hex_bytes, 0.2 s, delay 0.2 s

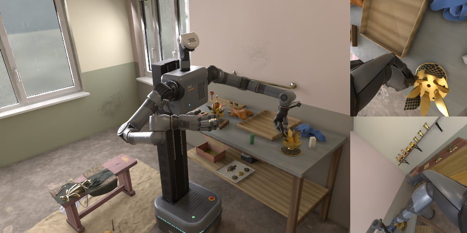R 109 477 1063, 78 6 62, 62 2 -79, 96, tips 17 -10 123, 28 100 125, 6 105 125, -18 104 121. L 637 820 1493, 0 73 -69, 32 -65 -69, 0, tips 17 -37 124, 24 -54 125, 6 -52 125, -14 -43 56. Base. Camera 933, -3 41 91, 100 7 0

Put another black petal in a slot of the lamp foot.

800800800800800800000800800800800800800800800800800800800800800800800800800DCD80285E80A80F79B7FE80078C7FF7FF81B833800800800
